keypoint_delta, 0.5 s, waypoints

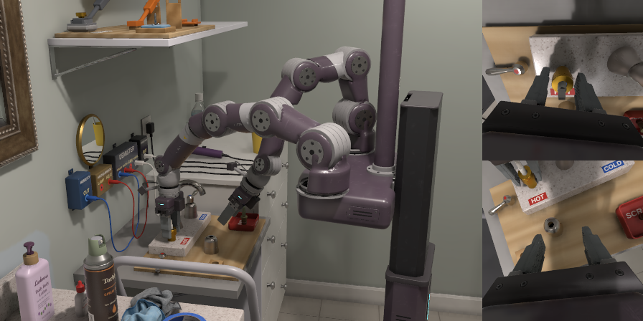R -47 652 1584, -53 81 25, 42 0 91, 62. L -228 707 1597, 0 100 1, 41 0 91, 43. Base. Camera 782, 0 29 96, 100 1 0

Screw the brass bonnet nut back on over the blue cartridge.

R500500500 L501500500455500503542501498 B500500500
